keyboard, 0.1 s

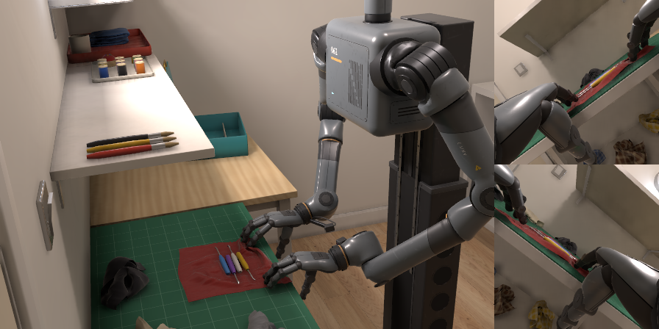R 0 816 1368, -58 79 -20, -75 -61 -25, 95, tips 16 -11 122, 28 96 126, 6 105 125, -18 105 121. L 51 817 1177, -61 79 -11, 77 62 16, 96, tips 17 11 122, 29 -102 125, 6 -105 125, -18 -105 121. Base. Camera 1581, -2 38 93, 100 6 0

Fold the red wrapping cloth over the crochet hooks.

R> f2 w1 index 0 2 0 L> f2 x1
